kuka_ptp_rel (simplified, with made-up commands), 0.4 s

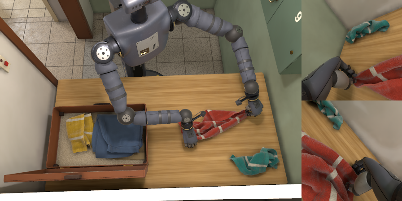R joints 55 12 -79 76 23 -76 80, 591 -10 16, -5 1 -100, 98 -19 -5, 31, tips 15 24 124, 21 75 126, 4 65 125, -13 66 122, -28 72 110. L joints 58 48 -68 73 52 -53 37, 651 358 64, -8 -1 -100, -99 -12 8, 0, tips 14 -37 125, 22 -51 126, 4 -51 126, -13 -47 122, -28 -49 109. Torso joints 739. Base. Camera 715 -332 1402, -31 17 -94, 53 85 -2

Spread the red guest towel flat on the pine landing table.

R: PTP_REL {A1 -0.10, A2 0.01, A3 0.54, A4 0.28, A5 1.47, A6 -0.71, A7 -0.63}
R: GRIP(17.5)
R: SET_thumb({thumb_x 0.2, thumb_y 4.7, thumb_z 0.0})
R: SET_index({index_x 0.1, index_y -3.4, index_z -0.4})
R: SET_middle({middle_x 0.0, middle_y -6.2, middle_z 0.1})
R: SET_ring({ring_x 0.0, ring_y -6.1, ring_z 0.1})
R: SET_little({little_x -0.2, little_y -7.0, little_z 0.0})
